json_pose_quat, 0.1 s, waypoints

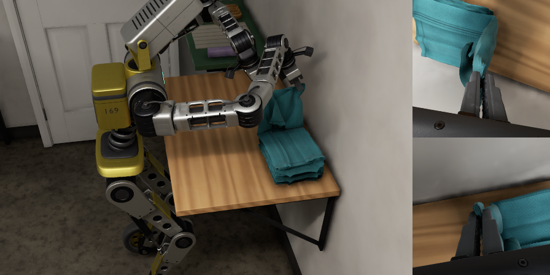R 588 -40 249, 48 6 -87, 4 -100 -5, 5. L 453 -49 246, 38 -11 -92, -6 99 -14, 5. Base. Camera 24 -1400 1186, 13 76 -63, 99 -17 0
{"right": {"position": [0.588, -0.040, 0.249], "rotation": [0.028, -0.968, -0.016, -0.250], "gripper": 0.005}, "left": {"position": [0.453, -0.049, 0.246], "rotation": [0.194, -0.042, 0.978, -0.062], "gripper": 0.005}, "base": [0.000, 0.000, 0.000]}

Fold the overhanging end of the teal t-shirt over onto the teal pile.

{"right": {"position": [0.593, -0.072, 0.229], "rotation": [0.021, -0.967, -0.019, -0.254]}, "left": {"position": [0.460, -0.070, 0.226], "rotation": [0.193, -0.043, 0.978, -0.062]}}
